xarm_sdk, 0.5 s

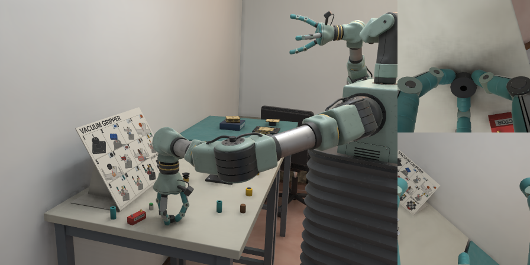R 424 -217 561, 82 57 -7, 58 -81 12, 142, tips 0 -82 147, 71 41 147, -71 41 147. L 474 476 14, 0 0 -100, -35 94 0, 25, tips 0 20 146, 18 -10 146, -19 -11 146. Base. Camera -241 1242 538, 60 -76 -24, -78 -62 1
right.set_servo_cartesian([423.8, -216.7, 561.1, 120.3, -81.8, 95.0])
right.set_gripper_position(850)
right.move_thumb(0.0, -81.8, 146.7)
right.move_index(70.7, 40.8, 146.7)
right.move_middle(-70.7, 40.8, 146.7)
left.set_servo_cartesian([474.1, 476.0, 14.5, 180.0, -0.2, -159.5])
left.set_gripper_position(152)
left.move_thumb(0.0, 19.8, 146.2)
left.move_index(18.1, -10.1, 146.3)
left.move_middle(-18.9, -10.6, 146.2)
base.move(0.0, 0.0, 0.0)

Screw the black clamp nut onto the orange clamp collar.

right.set_servo_cartesian([423.8, -216.4, 561.2, 119.7, -81.9, 95.7])
left.set_servo_cartesian([478.5, 456.2, 63.1, 179.9, -0.1, -157.7])
left.set_gripper_position(63)
left.move_thumb(0.0, 12.3, 142.9)
left.move_index(9.2, -5.3, 142.5)
left.move_middle(-9.8, -5.8, 142.3)
base.move(-0.1, -0.1, 0.0)
